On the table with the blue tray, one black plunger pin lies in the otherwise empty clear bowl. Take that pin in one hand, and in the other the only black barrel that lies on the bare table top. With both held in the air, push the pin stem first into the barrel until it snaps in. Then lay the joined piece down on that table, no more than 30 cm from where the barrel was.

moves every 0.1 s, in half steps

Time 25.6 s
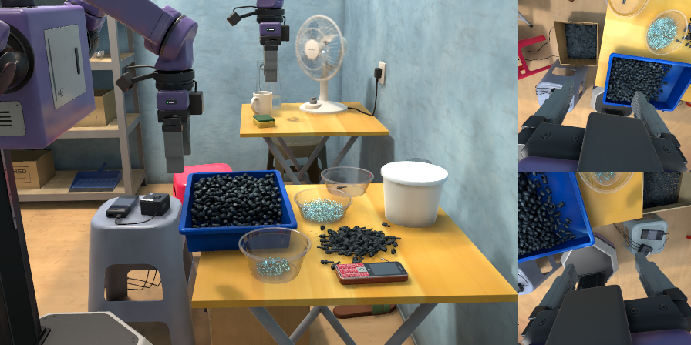C520 R464574467500600500503500400094e420485404 L506553567500600500502500400094e428469575

hold
R500504500 L500504500
R500516500e500516500 L500516500e500516500
R500534500e500534500 L500534500e500534500
R500552500e502550501 L500554500e500550500
R500564500e503558502 L500564500e503558499
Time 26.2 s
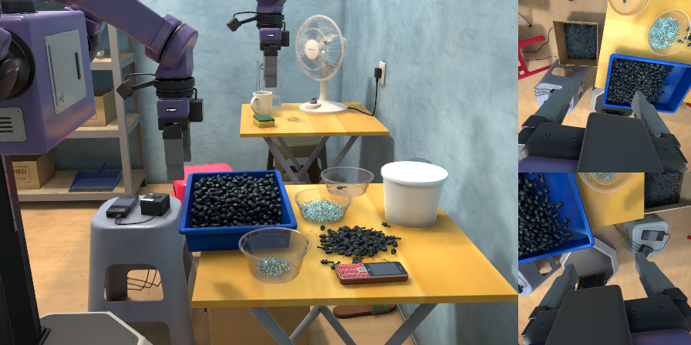C520 R464579467500600500503500400094e421489404 L506557568500600500502500400094e428472575

R500566500e503560502 L500566500e503560499
R500566500e502560501 L500564500e503560499
R500562500e502560501 L500562500e500560500
R500560500e500560500 L500560500e500560500
R500558500e500560500 L500560500e500560500
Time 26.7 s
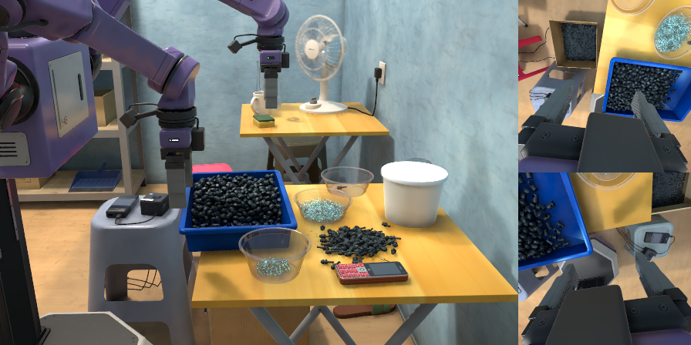C520 R464591467500600500503500400094e421501404 L506570567500600500502500400094e428484575

R500554500e498558499 L500554500e497558501
R500542500e494554499 L500542500e495554502
R500526500e494538499 L500526500
hold
hold
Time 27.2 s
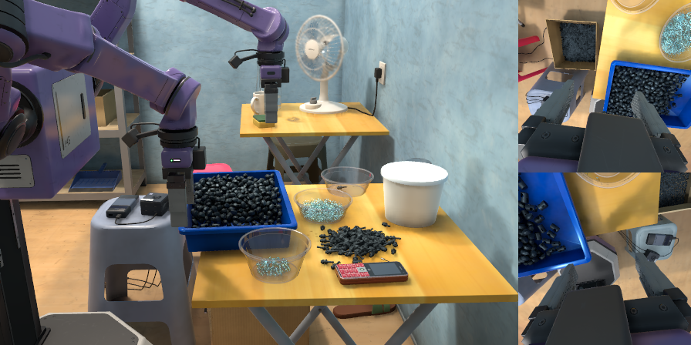C520 R464599467500600500502500400094e420510404 L506578567500600500502500400094e428494575

hold
hold
R523502499500512500460 L513508498501500498460
R551502499500528500460 L528516495499502497460
R586502498500548500460e540490538 L551526491500502496460
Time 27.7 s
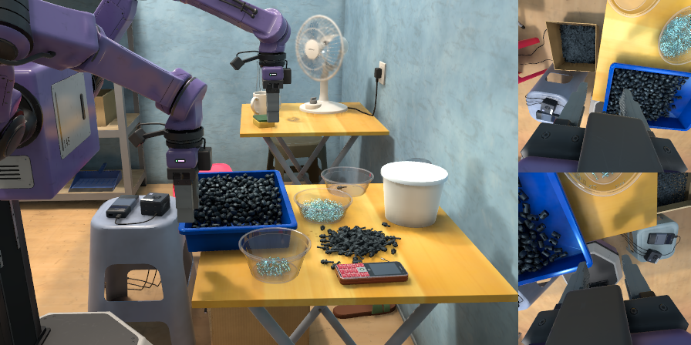C520 R468599466500600500494500400054e422509405 L508579567501600500502500400051e429495575

R614502497501562498468e552492550 L568536490498502495472
R631502495501570498500e562496557 L578542488499504493500
R638502494501574498500e565500564 L580542487499504493500
R640502495501574498500e568508567 L581544486500504491500
R642502496502576497500e569516570 L581544486500504491500
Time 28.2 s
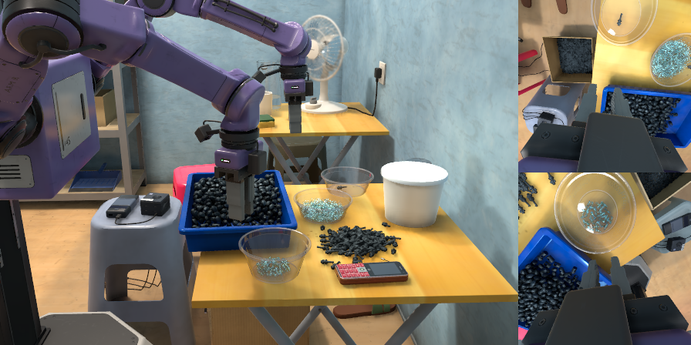C520 R491600466500600500454500411022e433509417 L522586565504600500500500400026e440505573

R643502495502576497500e568524572 L581544486500504491500
R641502494502576497500e568532575 L583542487500504491500
R641502494502576497500e568542579 L581546486500502491500
R642500496502576497500e571556583 L578548486499502490500
R643502495499576497500e570574587 L571556487
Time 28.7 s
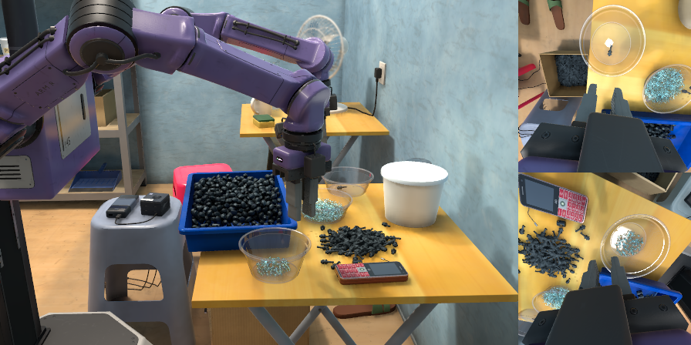C520 R521600465501600501413501450022e447515432 L539595562510600500498500400026e451521571

R640504495499574497500 L566562489499504493500
R624524496499566497500 L548570492
R605548497502556497500 L530576496500502496500
R570570498502540497500 L513574498
R538582498 L505568498
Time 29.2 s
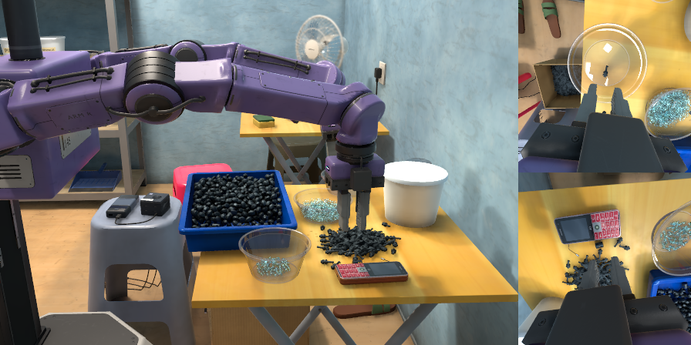C520 R543607464501600501401501487022e459538449 L547609561512599499496500400026e457541570

R516578500499510497500 L501556498
R505566498 L501544498
R503544499 L500528500
L500516500
hold
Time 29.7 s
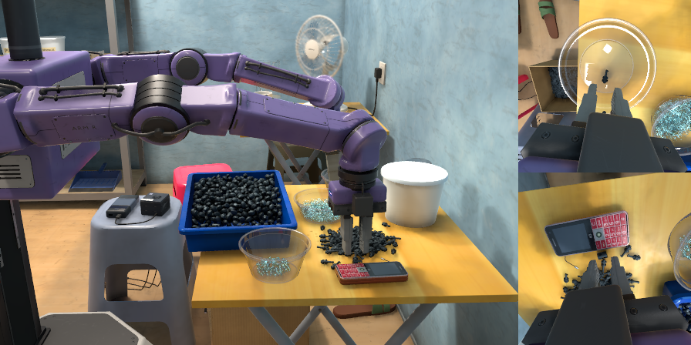C520 R544618464502600500401502490022e461547452 L547616561513599499496500400026e458545570

R500502500
hold
hold
R500502500 L500502500500500500489
R501506498500502500500 L500506500
R503510499 L500510500
